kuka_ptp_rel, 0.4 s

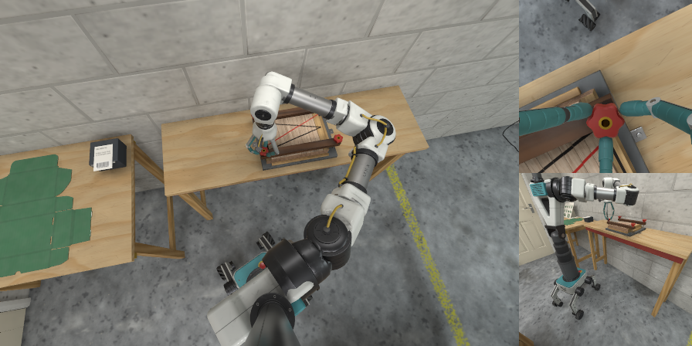R joints 70 67 -53 114 -93 106 -148, 439 -292 927, 0 1 -100, 98 19 0, 34, tips 0 -23 199, 21 12 199, -20 12 200. Torso joints 290. Base. Head -34 69. Camera 97 -41 1788, 30 -20 -93, -56 -83 0

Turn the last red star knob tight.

PTP_REL {A1 1.06, A2 0.15, A3 -1.15, A4 0.14, A5 0.31, A6 -0.40, A7 39.53}
GRIP(15.6)
SET_thumb({thumb_x 0.0, thumb_y 26.0, thumb_z -10.0})
SET_index({index_x -31.7, index_y -16.4, index_z -16.7})
SET_middle({middle_x 30.9, middle_y -18.9, middle_z -15.9})
SET_torso({t1 -1.3})
